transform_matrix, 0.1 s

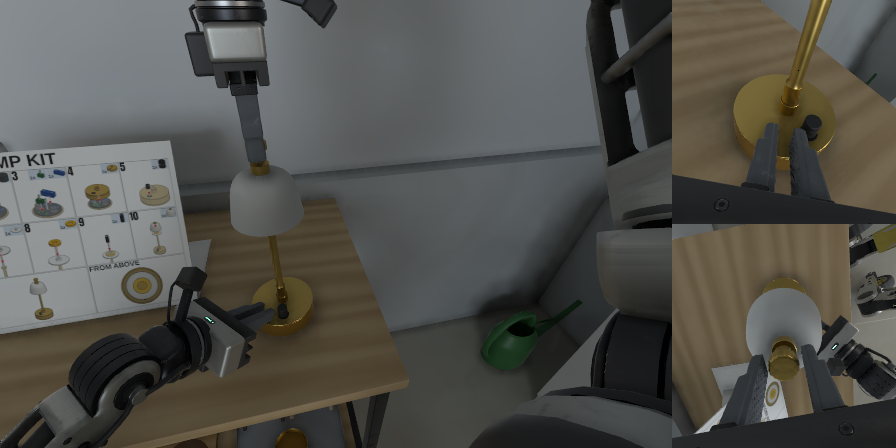R 442 -154 1120, 0 0 -100, -95 32 0, 32. L 423 -110 847, 34 -79 -51, -92 -39 -1, 12. Base. Head -34 36. Camera 111 -49 1245, 67 -45 -59, -56 -83 0
right matrix: -0.318 -0.948 0.000 0.442 -0.948 0.318 0.000 -0.154 0.000 0.000 -1.000 1.120; gripper: 0.032
left matrix: 0.191 -0.922 0.337 0.423 -0.469 -0.387 -0.794 -0.110 0.862 -0.007 -0.507 0.847; gripper: 0.012
base: 0.000 0.000 0.000
head: -0.594 0.633

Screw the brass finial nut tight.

right matrix: -0.148 -0.989 0.000 0.442 -0.989 0.148 0.000 -0.154 0.000 0.000 -1.000 1.120
left matrix: 0.204 -0.922 0.330 0.423 -0.489 -0.388 -0.781 -0.109 0.848 -0.002 -0.530 0.838
